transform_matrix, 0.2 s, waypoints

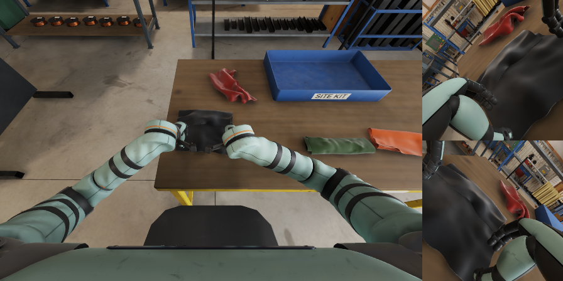R 399 -60 44, 2 3 -100, 100 -7 2, 40, tips 13 13 104, 18 65 105, 3 65 105. L 411 102 43, 1 -2 -100, -100 7 -1, 40, tips 13 -13 104, 18 -66 105, 4 -66 105. Base. Head 0 55. Camera 98 0 556, 52 0 -86, 0 -100 0
right matrix: 0.074 0.997 0.023 0.399 0.997 -0.075 0.030 -0.060 0.032 0.021 -0.999 0.044; gripper: 0.040; thumb: 0.013 0.013 0.104; index: 0.018 0.065 0.105; middle: 0.003 0.065 0.105
left matrix: -0.075 -0.997 0.013 0.411 -0.997 0.075 -0.025 0.102 0.024 -0.015 -1.000 0.043; gripper: 0.040; thumb: 0.013 -0.013 0.104; index: 0.018 -0.066 0.105; middle: 0.004 -0.066 0.105
base: 0.000 0.000 0.000
head: 0.000 0.959

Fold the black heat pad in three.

right matrix: 0.075 0.997 0.021 0.396 0.997 -0.075 0.029 -0.060 0.030 0.019 -0.999 0.042; thumb: 0.013 0.014 0.105; middle: 0.003 0.064 0.105
left matrix: -0.077 -0.997 0.012 0.409 -0.997 0.077 -0.025 0.102 0.024 -0.014 -1.000 0.042; index: 0.018 -0.065 0.105
